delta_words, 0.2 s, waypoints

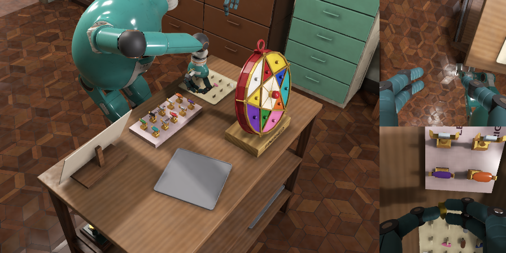R 51 1014 1293, 0 100 0, -84 0 54, 6, tips 0 -12 129, 12 11 131, -12 11 131. L 211 879 1765, 0 100 -1, -48 -1 -88, 60, tips 0 39 145, 12 -38 146, -12 -38 146. Base. Camera 1090, 1 68 73, 100 -2 0

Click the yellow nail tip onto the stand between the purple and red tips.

R left 13 up 7 near 17 cw 19 close 6t500504498i500497499m500497499 L right 0 open 1t500501500i500500500m500499500
